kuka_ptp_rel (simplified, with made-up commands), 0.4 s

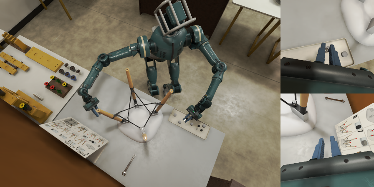R joints 51 86 -49 54 -50 65 -100, 469 -658 887, 70 29 -66, 66 -62 43, 18. L joints 81 19 -87 61 -73 46 -34, 638 -8 814, 28 -65 -71, -91 -41 2, 12. Torso joints 259. Base. Camera 865 -342 2003, -40 3 -91, 20 98 -6

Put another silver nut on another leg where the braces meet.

R: PTP_REL {A1 -0.13, A2 0.31, A3 -0.05, A4 0.45, A5 0.21, A6 -0.20, A7 0.09}
L: PTP_REL {A1 0.04, A2 0.21, A3 -0.01, A4 0.33, A5 -0.04, A6 -0.08, A7 0.12}
L: GRIP(0.0)
SET_base({forward 92.5, left -57.4, turn_left -9.74})
